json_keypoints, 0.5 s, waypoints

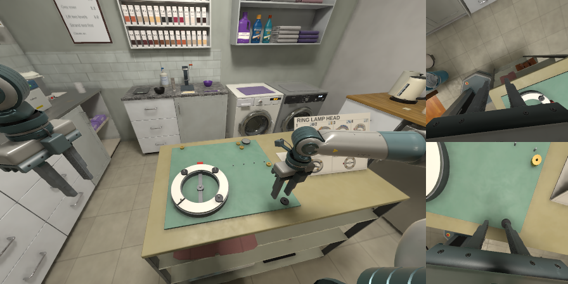R 392 -372 912, 0 1 -100, 0 -100 -1, 50. L 471 272 1091, 0 0 -100, 94 -34 0, 44. Base. Camera 138 -23 1417, 78 -21 -60, -26 -97 0
{"right": {"points": [392.5, -373.0, 1032.0, 392.2, -336.9, 912.3, 392.2, -406.5, 911.6]}, "left": {"points": [470.5, 271.6, 1211.1, 500.8, 260.8, 1091.1, 440.8, 282.4, 1091.0]}, "base": [0.0, 0.0, 0.000]}

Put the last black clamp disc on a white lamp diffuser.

{"right": {"points": [384.9, -406.8, 1003.9, 384.7, -371.8, 883.9, 384.6, -441.4, 883.8]}, "left": {"points": [470.8, 271.8, 1210.8, 501.0, 260.9, 1090.9, 441.0, 282.5, 1090.8]}, "base": [-0.1, 0.0, 0.000]}
